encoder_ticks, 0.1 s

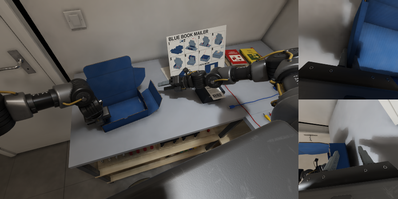R joints 71 59 -113 91 4 13 -44, 587 -304 80, 53 68 -52, 2 -62 -79, 59. L joints 77 10 -104 87 -70 -25 -12, 533 76 20, 23 1 -97, 3 -100 0, 9. Torso joints 782. Base. Camera 119 -28 669, 56 -23 -80, -37 -93 0
2854,2722,758,3087,2099,2192,1548,59,2920,2159,863,3039,1251,1759,1912,9,782,0,0,2048

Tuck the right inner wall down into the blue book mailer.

2845,2702,763,3092,2102,2167,1549,59,2920,2160,862,3039,1252,1759,1912,0,781,0,0,2048
